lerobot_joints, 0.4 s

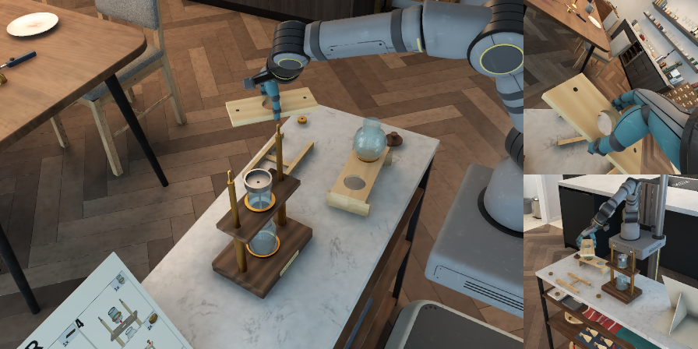R joints -44 26 -33 83 -22 57 70, 559 87 252, 0 0 -100, 72 -70 0, 66, tips 13 2 105, 18 80 106, 3 80 105. Torso joints 528. Base. Camera 118 792 843, 41 -60 -69, -85 -52 -5
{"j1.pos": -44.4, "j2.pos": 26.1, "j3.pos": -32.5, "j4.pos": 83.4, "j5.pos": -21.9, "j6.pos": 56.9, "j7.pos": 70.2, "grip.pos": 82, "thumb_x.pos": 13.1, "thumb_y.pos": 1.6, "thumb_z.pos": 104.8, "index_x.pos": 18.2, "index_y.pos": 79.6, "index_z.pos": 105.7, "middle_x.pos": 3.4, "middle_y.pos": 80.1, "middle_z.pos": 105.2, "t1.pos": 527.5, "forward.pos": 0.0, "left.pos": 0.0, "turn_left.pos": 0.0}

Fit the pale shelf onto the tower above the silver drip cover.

{"j1.pos": -47.7, "j2.pos": 15.4, "j3.pos": -24.3, "j4.pos": 80.7, "j5.pos": -20.4, "j6.pos": 57.9, "j7.pos": 48.0, "grip.pos": 63, "thumb_x.pos": 14.9, "thumb_y.pos": 36.7, "thumb_z.pos": 99.8, "index_x.pos": 17.5, "index_y.pos": 55.4, "index_z.pos": 104.8, "middle_x.pos": 3.4, "middle_y.pos": 67.1, "middle_z.pos": 104.2, "t1.pos": 527.5, "forward.pos": 0.0, "left.pos": 0.0, "turn_left.pos": 0.0}
